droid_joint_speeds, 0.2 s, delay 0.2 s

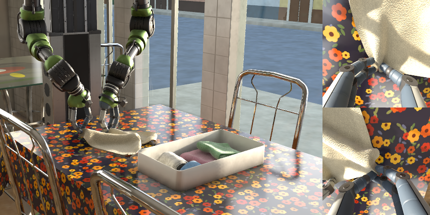R joints 3 -20 96 40 -86 74, 303 -160 840, 0 0 -100, 13 -99 0, 0, tips 0 -7 144, 12 6 146, -12 -4 144. L joints -50 -21 89 22 -32 147, 241 -4 799, 1 0 -100, 37 -93 0, 8, tips 0 16 146, 12 -11 147, -12 -7 148. Torso joints 804. Base. Camera 1882 -880 1391, -79 55 -26, 57 82 2

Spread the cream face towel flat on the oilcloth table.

[0.00, 0.00, 0.00, 0.00, 0.00, 0.00, 1.00, 0.000, 0.000, 0.000, 0.000, 0.000, 0.000, 0.000, 0.000, 0.000, 0.00, 0.00, 0.00, 0.00, 0.00, 0.00, 1.00, 0.000, -0.096, -0.056, 0.000, 0.075, -0.041, 0.000, 0.072, -0.045, 0.000, 0.000, 0.000, 0.00]
